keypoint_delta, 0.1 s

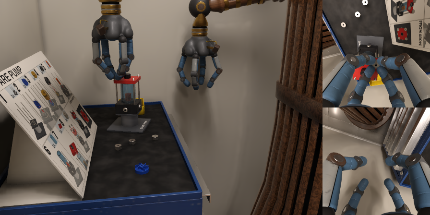R 141 279 1163, 0 100 0, -94 0 33, 66, tips 0 -43 179, 42 0 179, 0 42 179, -42 0 179. L -149 194 955, 0 100 0, -79 0 -61, 13, tips 0 17 178, 17 1 179, 1 -16 178, -16 -1 177. Base. Camera 382, -1 31 95, 100 2 0

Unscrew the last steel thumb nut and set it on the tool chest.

R500500500504500498496500501i501500501m500501501r499500501 L500500499517500503483500498t500492495i485498492m497513493r513502493 B500500500
